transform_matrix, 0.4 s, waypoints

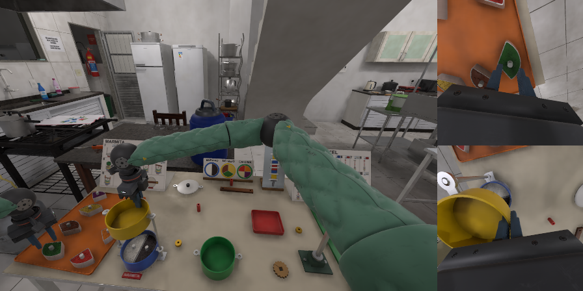R 668 178 221, 0 0 -100, 95 -32 0, 5. L 689 546 81, 0 0 -100, -59 81 0, 32. Base. Camera 153 -13 706, 87 -20 -45, -22 -98 1
right matrix: 0.315 0.949 -0.003 0.668 0.949 -0.315 0.003 0.178 0.002 -0.003 -1.000 0.221; gripper: 0.005
left matrix: -0.808 -0.589 -0.002 0.689 -0.589 0.808 -0.002 0.546 0.002 0.000 -1.000 0.081; gripper: 0.032
base: 0.000 0.000 0.000

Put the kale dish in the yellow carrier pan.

right matrix: 0.315 0.949 -0.006 0.668 0.949 -0.315 0.004 0.177 0.002 -0.007 -1.000 0.211; gripper: 0.000
left matrix: -0.808 -0.590 -0.002 0.688 -0.590 0.808 -0.002 0.546 0.003 0.000 -1.000 0.082
